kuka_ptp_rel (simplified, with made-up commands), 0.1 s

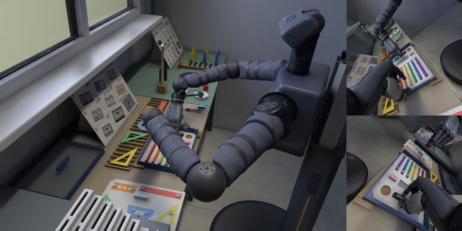R joints 73 22 -85 83 102 -63 -50, 493 26 24, -2 -2 -100, -24 97 -2, 2, tips 15 35 124, 15 61 125, 6 44 67, -10 41 60, -21 40 54. L joints 66 80 -67 118 110 -62 -43, 420 270 121, 1 0 -100, -28 96 0, 12, tips 15 -28 124, 15 -67 126, 7 -43 74, -10 -40 66, -22 -39 59. Torso joints 556. Base. Camera -28 1054 816, 40 -75 -52, -87 -49 3

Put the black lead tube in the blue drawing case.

R: GRIP(0.0)
L: GRIP(30.9)
L: SET_thumb({thumb_x -1.0, thumb_y 11.0, thumb_z 2.0})
L: SET_index({index_x 0.0, index_y -13.0, index_z 1.0})
L: SET_middle({middle_x -1.0, middle_y -6.0, middle_z 19.0})
